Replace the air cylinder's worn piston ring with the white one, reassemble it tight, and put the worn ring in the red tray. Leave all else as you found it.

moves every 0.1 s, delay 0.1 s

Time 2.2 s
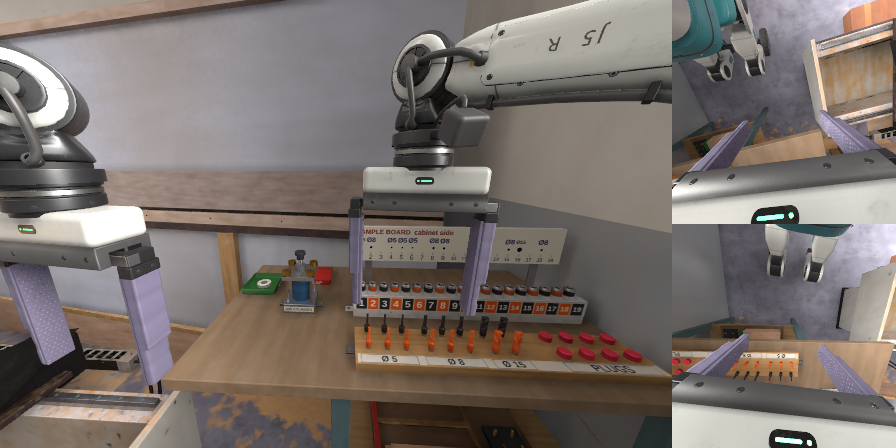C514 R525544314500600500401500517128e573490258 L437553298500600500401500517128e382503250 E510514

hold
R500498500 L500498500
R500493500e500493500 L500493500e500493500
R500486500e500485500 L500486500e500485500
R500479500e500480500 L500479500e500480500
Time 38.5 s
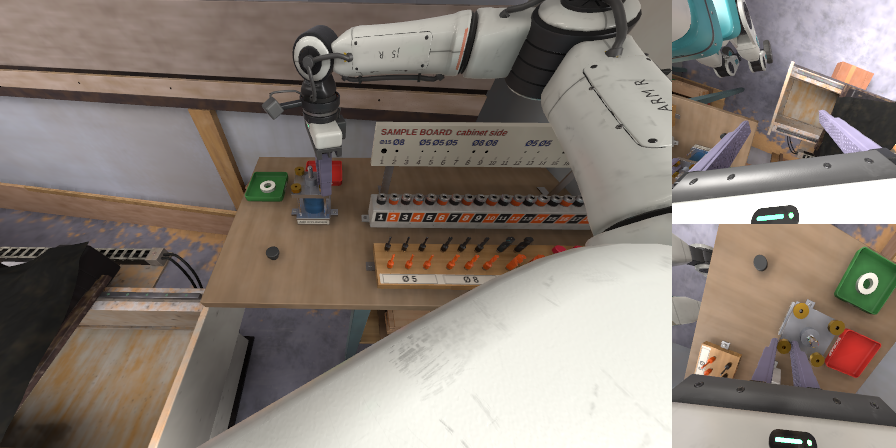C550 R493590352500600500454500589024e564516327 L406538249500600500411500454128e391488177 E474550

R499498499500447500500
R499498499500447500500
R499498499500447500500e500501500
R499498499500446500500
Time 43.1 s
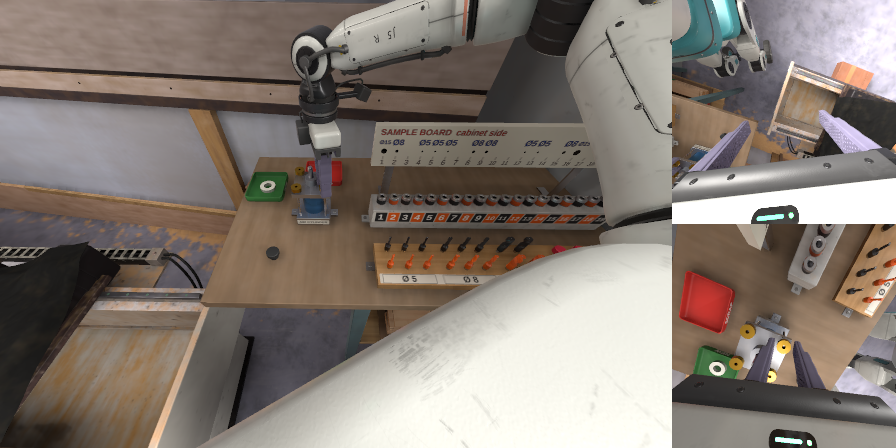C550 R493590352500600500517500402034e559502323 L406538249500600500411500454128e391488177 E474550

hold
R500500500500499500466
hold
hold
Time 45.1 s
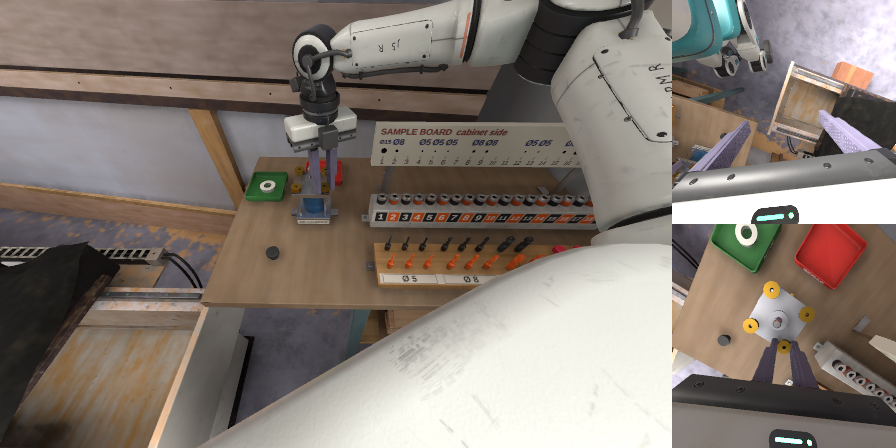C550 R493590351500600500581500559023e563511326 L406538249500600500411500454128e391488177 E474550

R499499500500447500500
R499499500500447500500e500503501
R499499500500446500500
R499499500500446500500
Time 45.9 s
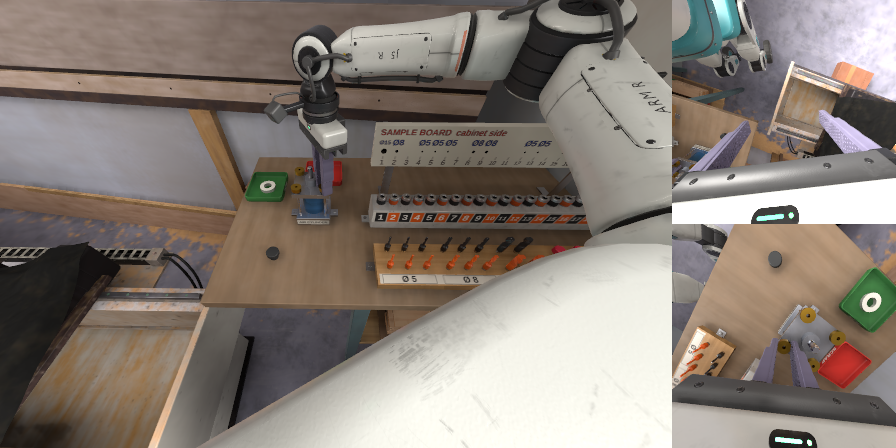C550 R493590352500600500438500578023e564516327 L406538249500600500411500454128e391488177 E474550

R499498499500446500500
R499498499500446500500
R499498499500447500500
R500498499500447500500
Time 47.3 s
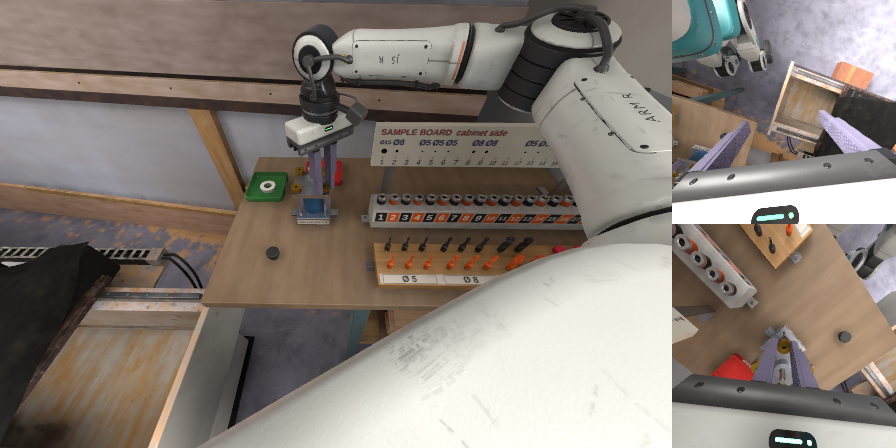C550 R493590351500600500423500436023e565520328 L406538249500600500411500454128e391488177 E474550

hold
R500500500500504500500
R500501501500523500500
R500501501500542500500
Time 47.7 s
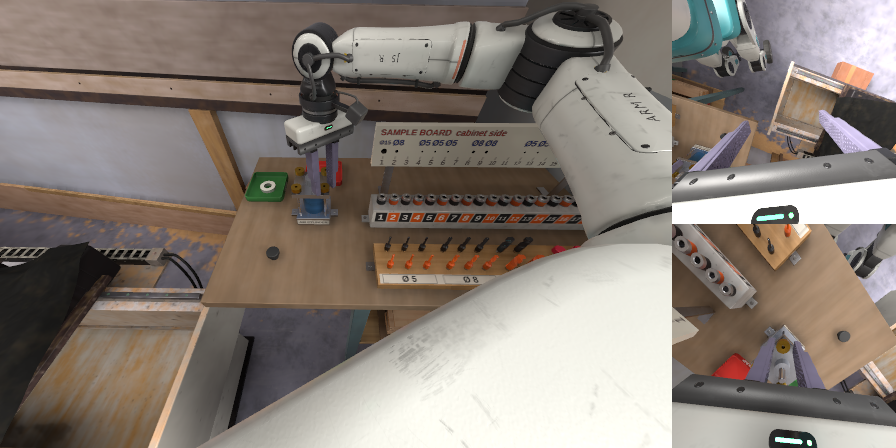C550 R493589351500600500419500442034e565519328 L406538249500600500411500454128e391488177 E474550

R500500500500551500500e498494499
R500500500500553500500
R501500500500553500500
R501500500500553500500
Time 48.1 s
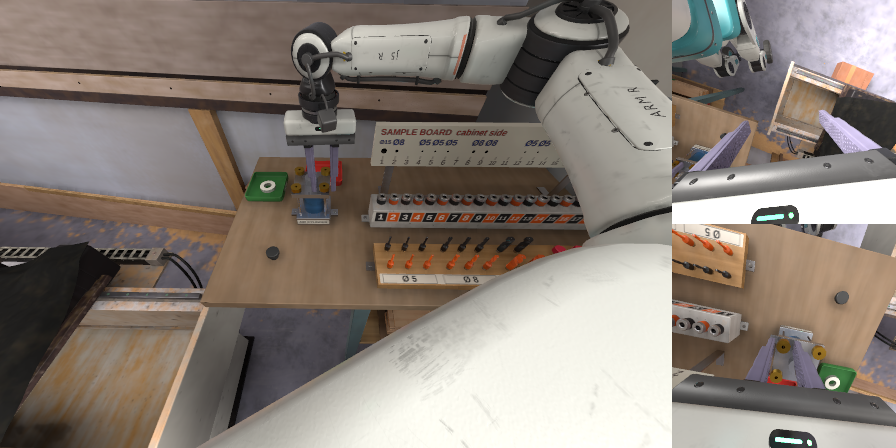C550 R493589352500600500401500514034e564517327 L406538249500600500411500454128e391488177 E474550

R500500500500554500500
R499500500500554500500e498495499
R500500500500553501500
R500501500500553501500e500492498
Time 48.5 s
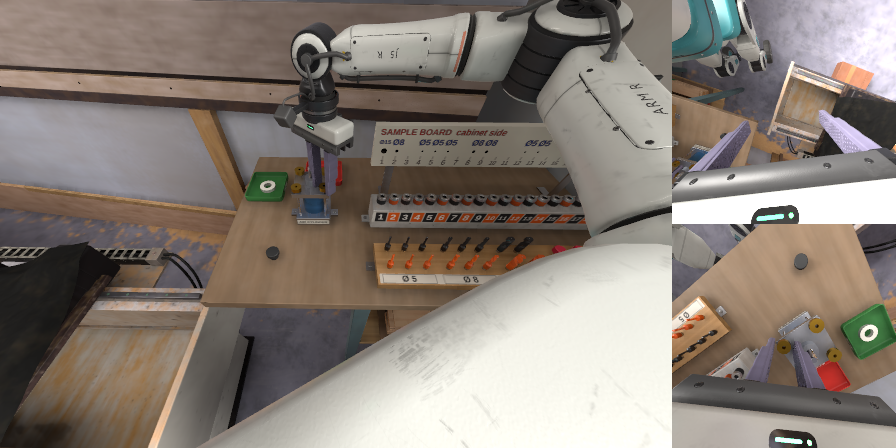C550 R493589352500600500442500581034e564516327 L406538249500600500411500454128e391488177 E474550

R500501500500553500500
R500500500500553500500
R500500500500553500500
R500500500500553500500
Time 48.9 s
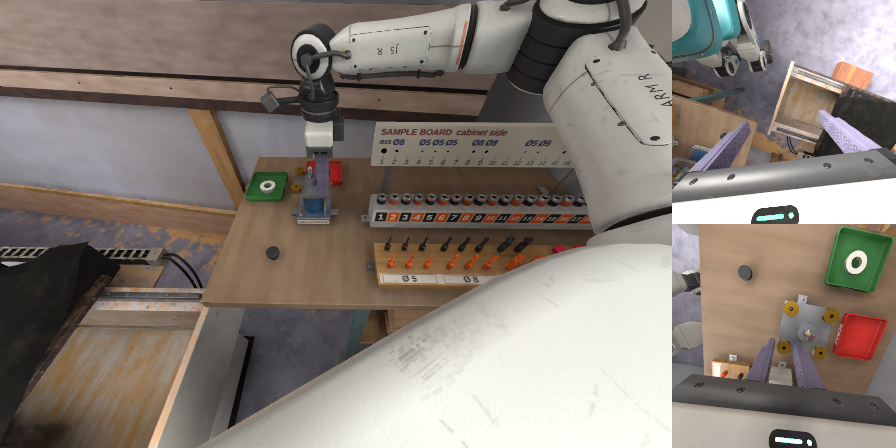C550 R493590351500600500518500598034e563513326 L406538249500600500411500454128e391488177 E474550

R500500500500553500500
R500500500500553500500e499493498
R500500500500553500500
R500500500501553500500
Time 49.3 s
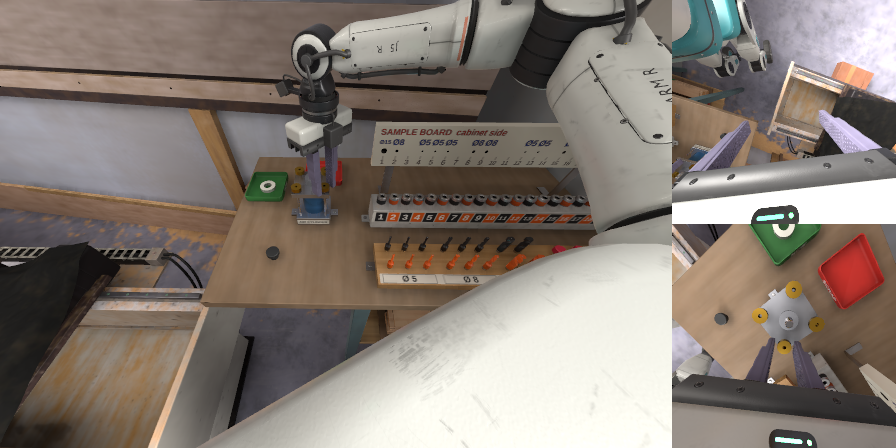C550 R493590352500600500583500555034e562511326 L406538249500600500411500454128e391488177 E474550

R500500500500553500500
R500500500500553500500e497491497
R500500500500554500500
R500500499500554500500
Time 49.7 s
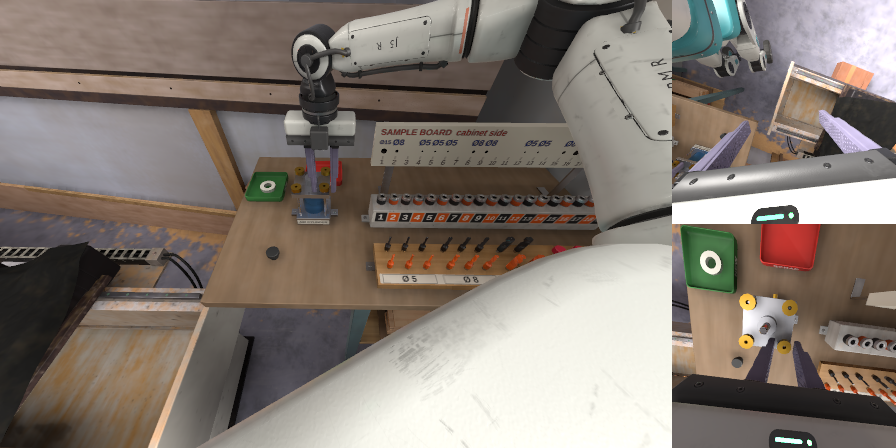C550 R493590352500600500598500478034e561507325 L406538249500600500411500454128e391488177 E474550

R500500500500553500500
R500501500500553500500
R500500500500553500500e496490496
R500500500500549500500
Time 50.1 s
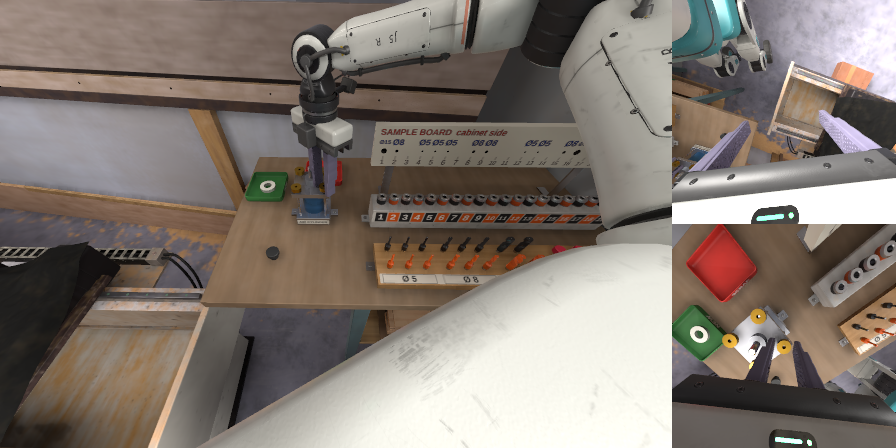C550 R493590351500600500551500414034e560504323 L406538249500600500411500454128e391488177 E474550

R500500500500531500500
hold
hold
hold
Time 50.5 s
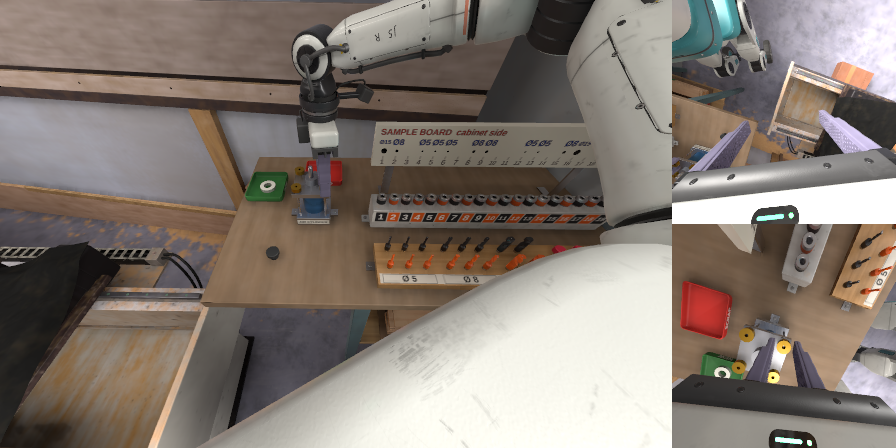C550 R493590351500600500517500401034e560502323 L406538249500600500411500454128e391488177 E474550

R500500500500500500466
hold
hold
hold
hold
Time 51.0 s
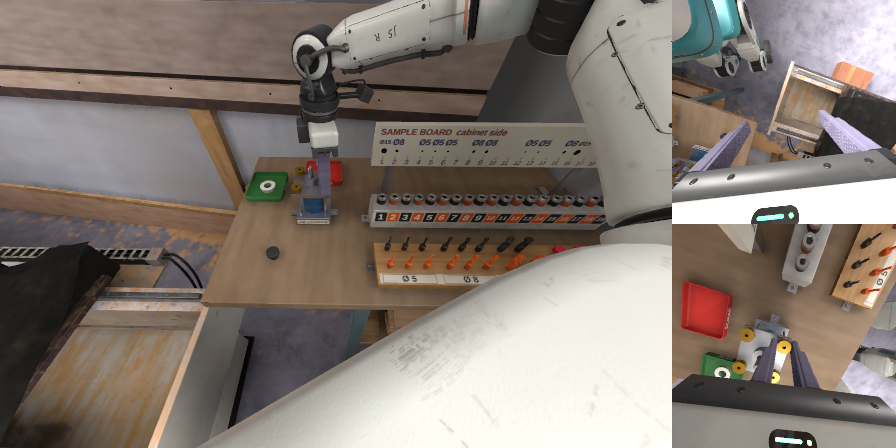C550 R493590352500600500516500401024e560503323 L406538249500600500411500454128e391488177 E474550

hold
R500500500500488500500
R500500500500466500500
R500500500500452500500
R500500500500448500500
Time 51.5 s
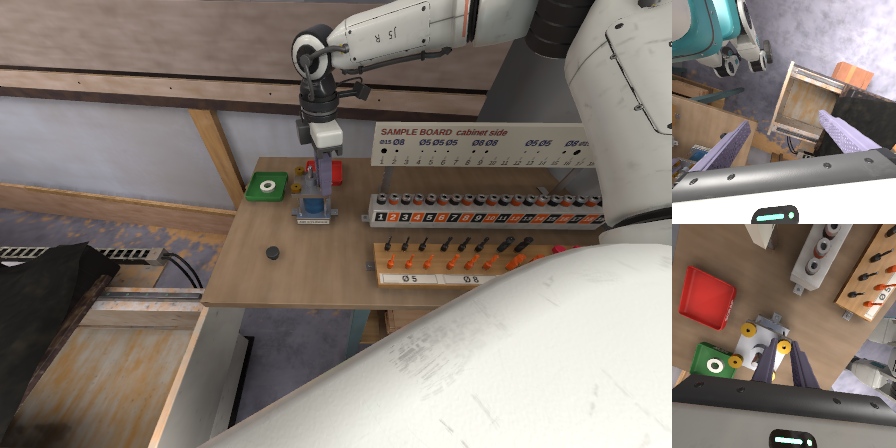C550 R493590352500600500548500412024e561505324 L406538249500600500411500454128e391488177 E474550

R500499500500447500500
R500499500500447500500e502505502
R500499500500447500500
R500499500500446500500
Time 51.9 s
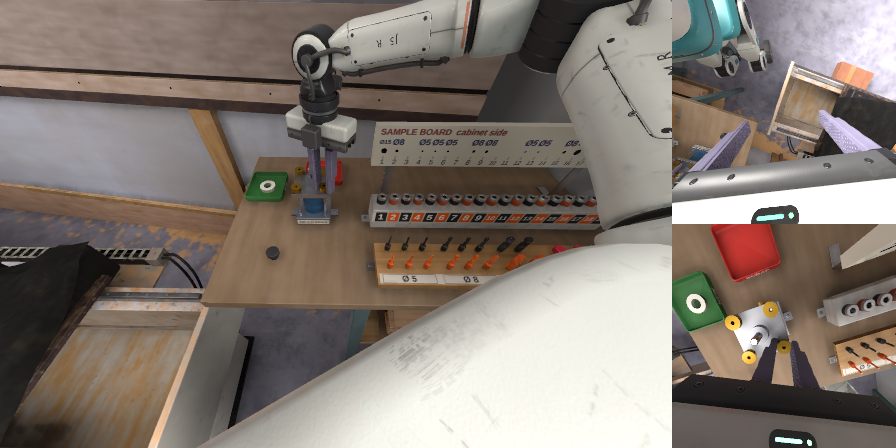C550 R493590351500600500596500473024e562508325 L406538249500600500411500454128e391488177 E474550

R500499500500446500500
R500499500500447500500
R499499500500447500500e501504501
R499499500500447500500
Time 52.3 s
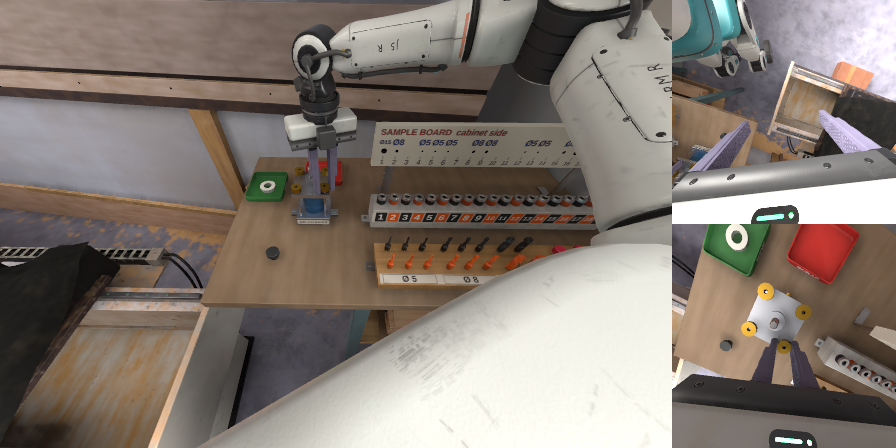C550 R493590351500600500586500551024e563511326 L406538249500600500411500454128e391488177 E474550

R499499500500447500500
R499499500500447500500
R499499500500447500500
R499498500500446500500e501501500
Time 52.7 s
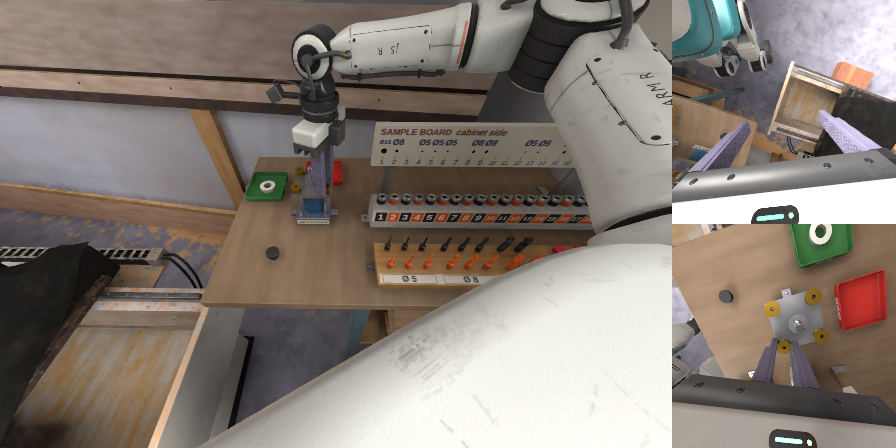C550 R493590352500600500523500597024e563514327 L406538249500600500411500454128e391488177 E474550

R499498500500446500500
R499498500500447500500
R499498500500447500500
R499498499500447500500
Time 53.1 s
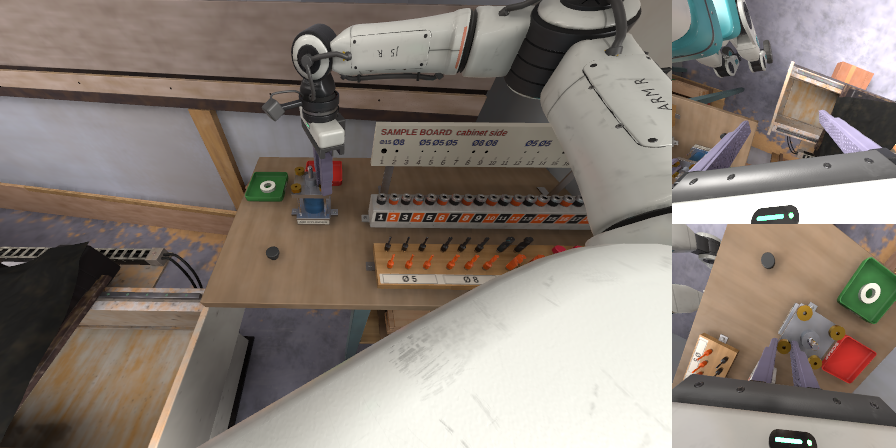C550 R493590352500600500446500584024e564516327 L406538249500600500411500454128e391488177 E474550

R499498499500447500500
R499498499500446500500e501501500
R499498499500446500500
R499498499500447500500
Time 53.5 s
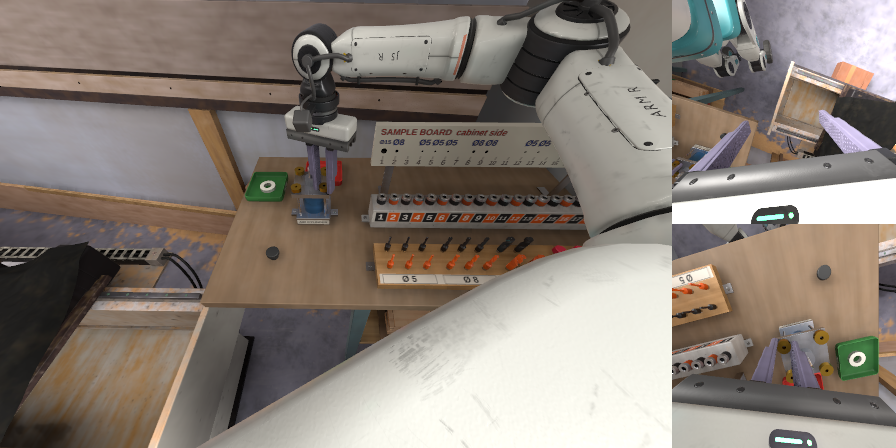C550 R493590352500600500402500519024e564518327 L406538249500600500411500454128e391488177 E474550

R500498499499447500500
R500500500499447500500
R501501500500459500500
R501501500500480499500
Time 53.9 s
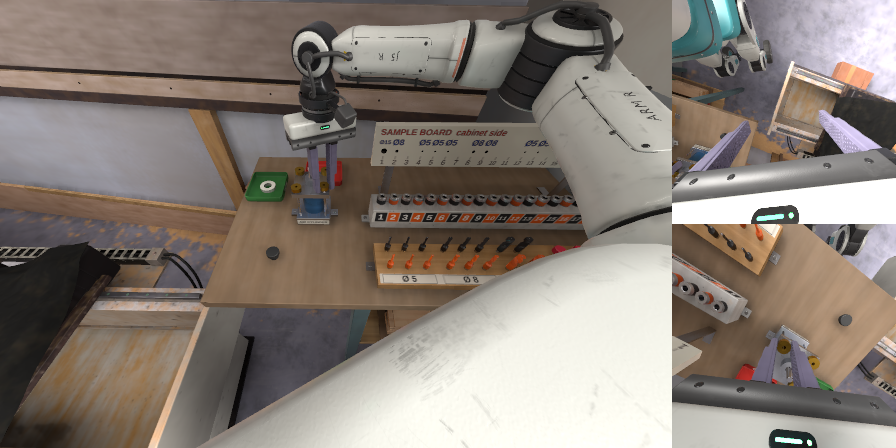C550 R493589352500600500417499444024e565520328 L406538249500600500411500454128e391488177 E474550

hold
R500500500500500500500
hold
hold
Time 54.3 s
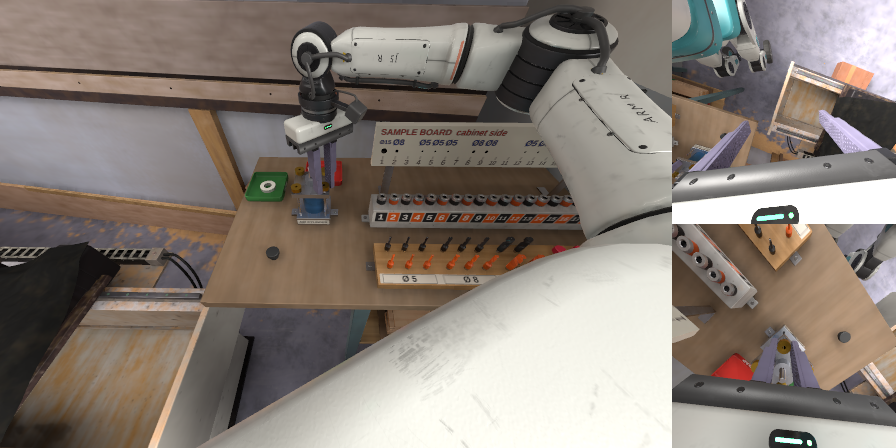C550 R493589352500600500423500436024e564520328 L406538249500600500411500454128e391488177 E474550

R500495500
R500488500
R500479500e498488498
R499474499500501500500e498485497
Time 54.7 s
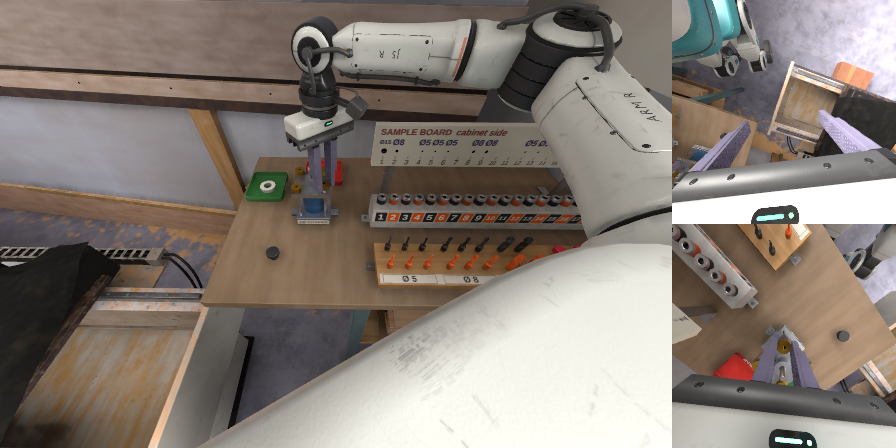C550 R493586351500600500423500436024e564517327 L406538249500600500411500454128e391488177 E474550

R497480495500507500500
R494493489500515500500
R489507480500528500500
R484517472500539500500
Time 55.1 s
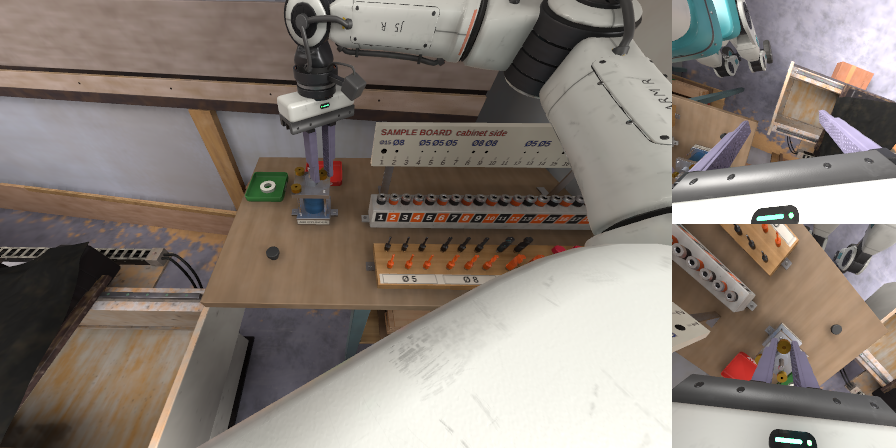C550 R491580348500600500413500451024e563515327 L406538249500600500411500454128e391488177 E474550

R482522467500544500500
R482523466500546500500e487499500
R482523466499547501500e485498500
R482523466499548501500
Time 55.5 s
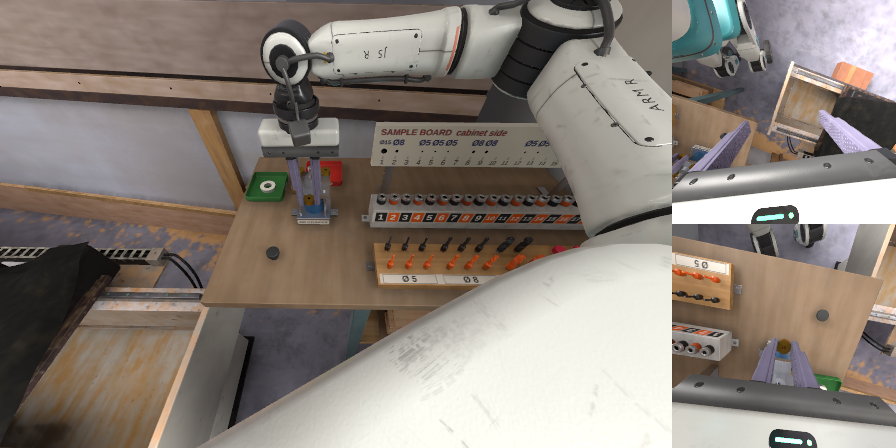C550 R484589334501600501401500515024e557514327 L406538249500600500411500454128e391488177 E474550

R482523466500548500500
R482523467500547500500
R482522468500546501500
R484520470500543501500e478500497
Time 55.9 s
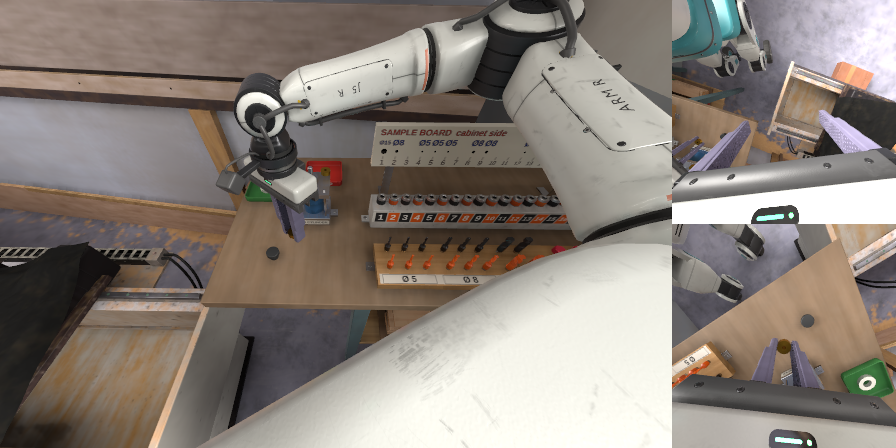C550 R476600319501600500435500576024e547516327 L406538249500600500411500454128e391488177 E474550

R488519477500532501500
R492520486500520501500
R497525494499510500500
R500528498
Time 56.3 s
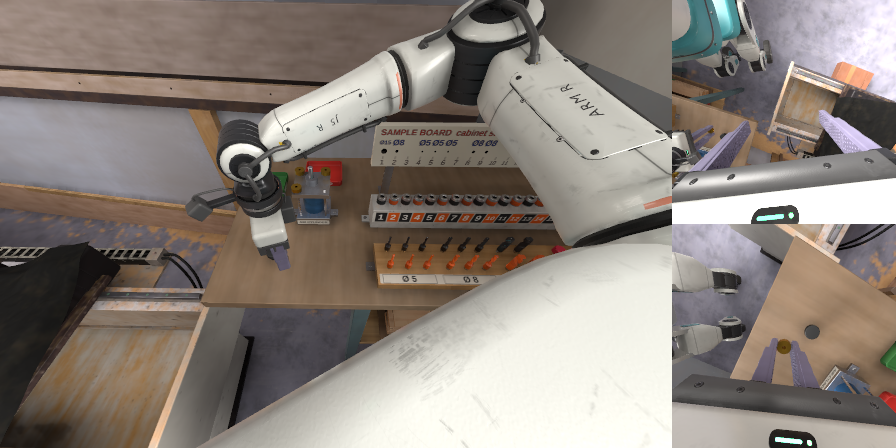C550 R471609310500600500471500596024e541518326 L406538249500600500411500454128e391488177 E474550

R500525500
R500519501
R500513501
R500509500
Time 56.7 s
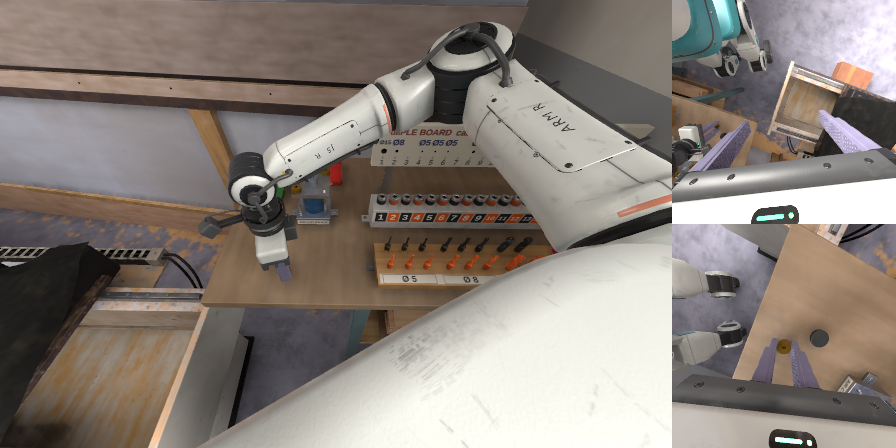C550 R471619310500600499472501596024e539523326 L406538249500600500411500454128e391488177 E474550

hold
hold
R500501500500500500514
hold
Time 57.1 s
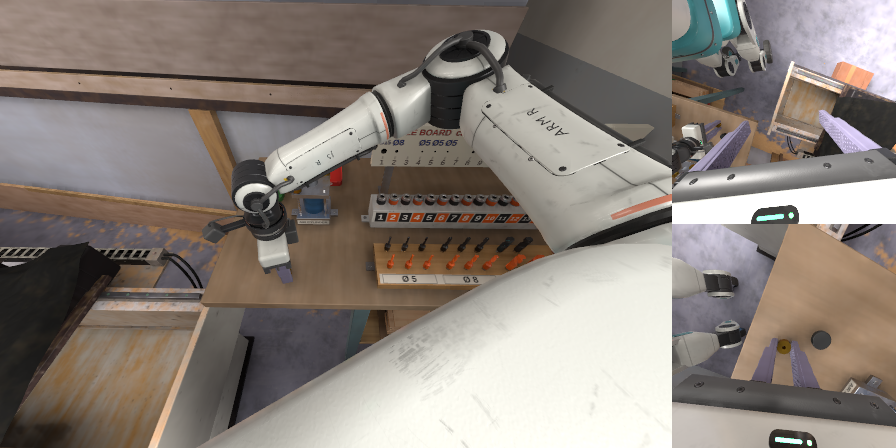C550 R471620310500600500472500596024e539524326 L406538249500600500411500454128e391488177 E474550

hold
hold
hold
hold
R500493500
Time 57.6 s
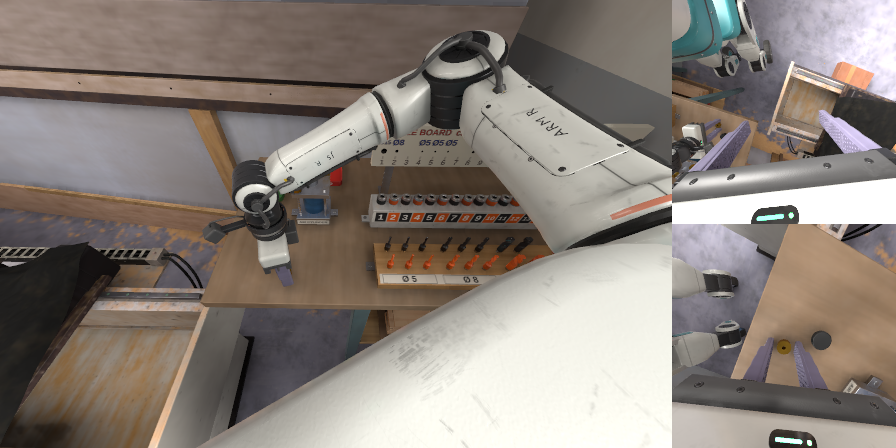C550 R471620310500600500472500596038e539524326 L406538249500600500411500454128e391488177 E474550

R500485500
R500474500
R500465500
R500459500e507476496
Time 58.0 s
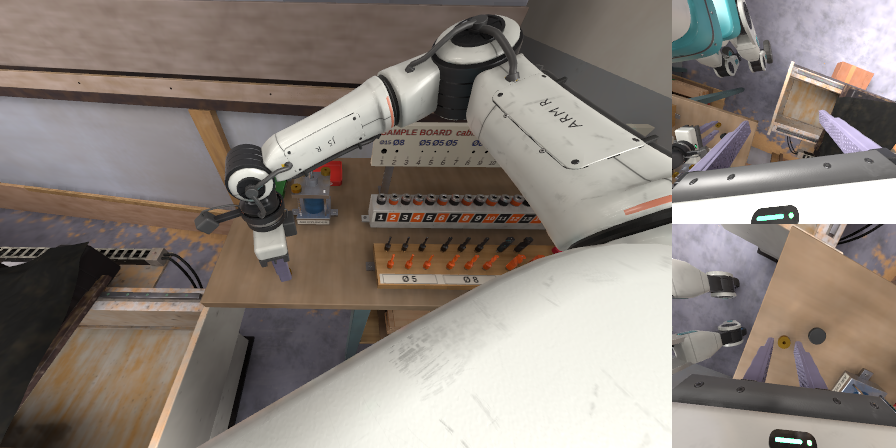C550 R471610310500600500472500596038e541519326 L406538249500600500411500454128e391488177 E474550

R500458500500501500497
R500459504500507500500
R501462509500516500500
R502471517500528500500
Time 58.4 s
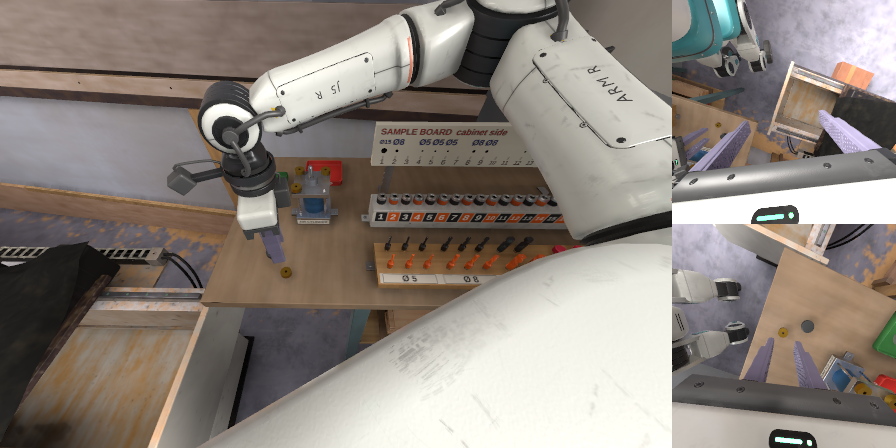C550 R472592312500600500484500599035e544509324 L406538249500600500411500454128e391488177 E474550

R502480524500539500500
R503489527500545499500
R503495528500547499500e502491497
R502497528500547500500
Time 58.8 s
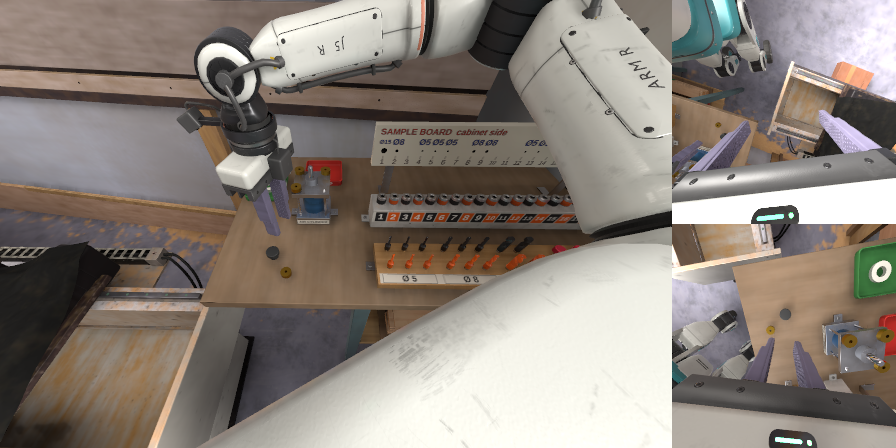C550 R473586323500600500547500588035e546505323 L406538249500600500411500454128e391488177 E474550

R502497528500547500500
R503497528501547500500
R503497528501548500500
R502497527501548500500
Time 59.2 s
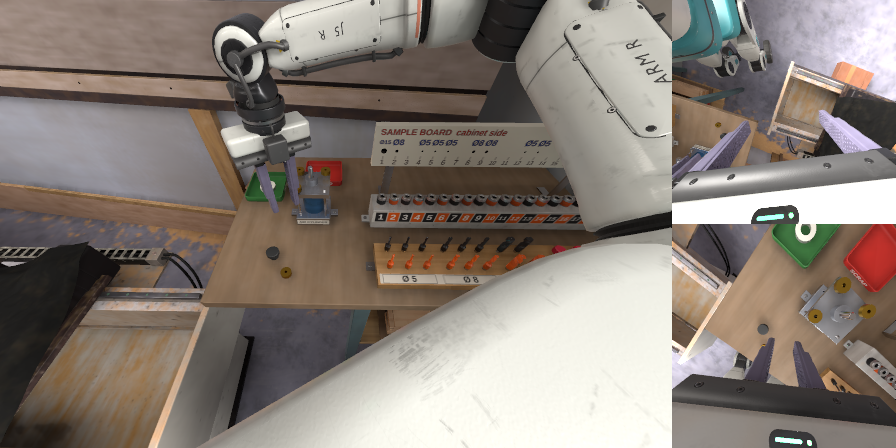C550 R474584335500600500594500535035e546504322 L406538249500600500411500454128e391488177 E474550

R502498528500547500500
R503498528500547500500
R503497528501547500500e493496497
R503496528501547500500e491496497
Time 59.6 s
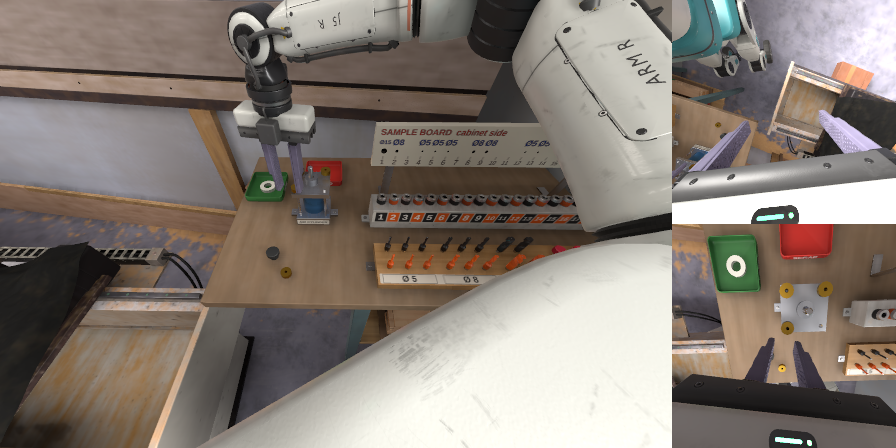C550 R475583348500600500593500464035e544503322 L406538249500600500411500454128e391488177 E474550

R502496528500547500500
R503497528500548500500
R503498527501547500500
R502497526501545500500e488509501
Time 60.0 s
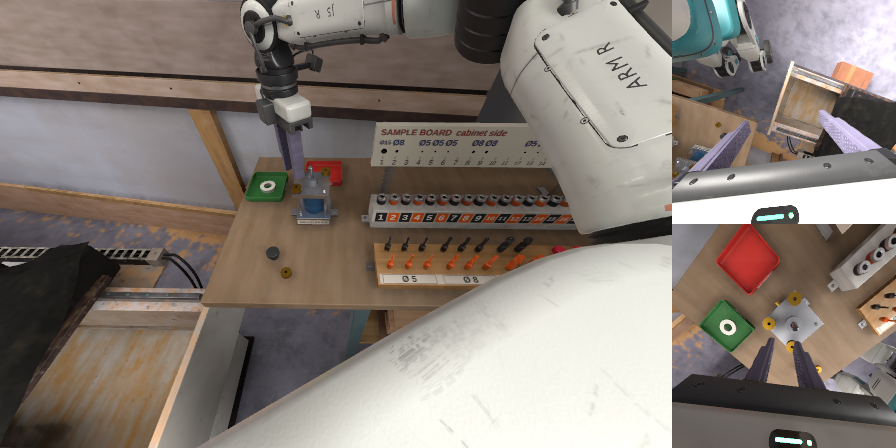C550 R476582360500600500547500412035e539504321 L406538249500600500411500454128e391488177 E474550

R502498525500542500500e487512501
R502501519500532500500e490511501
R501506511501520500500
R500512505501509500500
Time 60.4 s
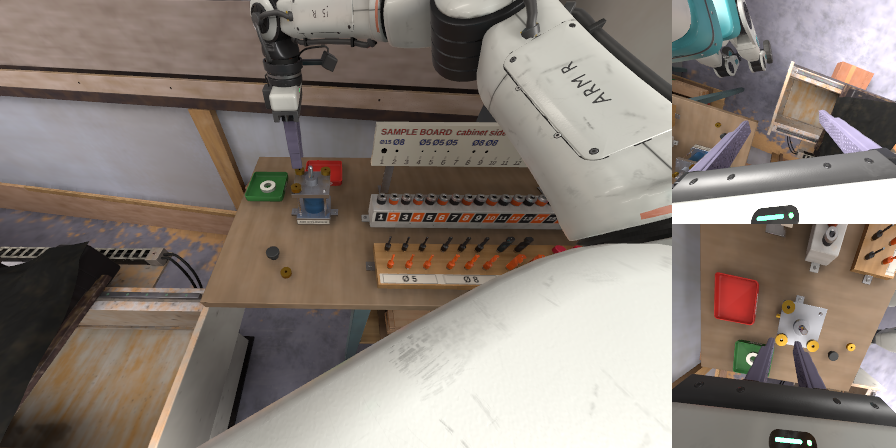C550 R476582368500600500499500400035e535509322 L406538249500600500411500454128e391488177 E474550

R500516502
R500516501
R500513500
R500510500500500500500
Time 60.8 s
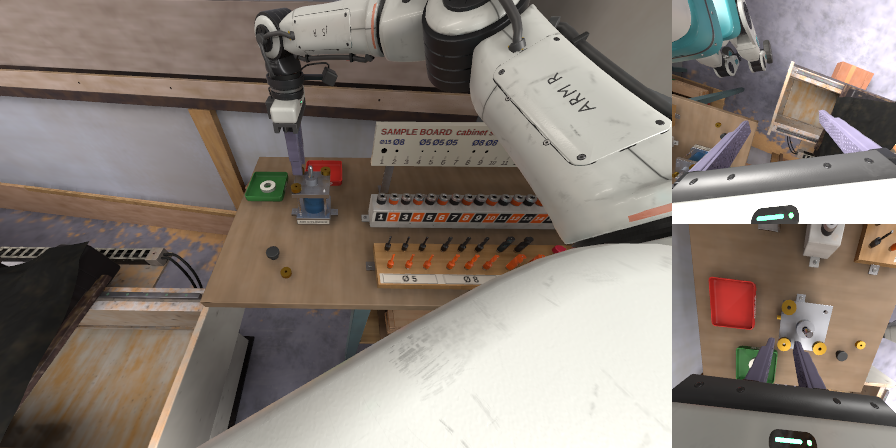C550 R476589369500600500497500400035e535512322 L406538249500600500411500454128e391488177 E474550

R501507500
R500504500
hold
hold
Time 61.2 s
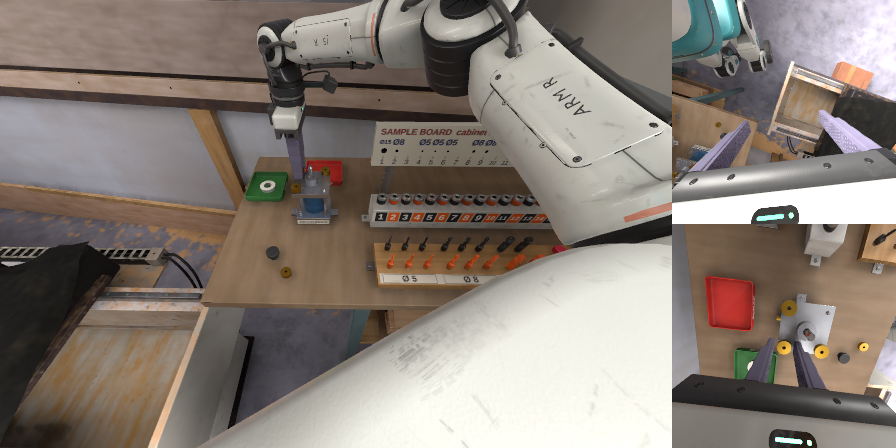C550 R476591369500600500497500400035e535512323 L406538249500600500411500454128e391488177 E474550

R500500500
R500500500500500500465
hold
hold
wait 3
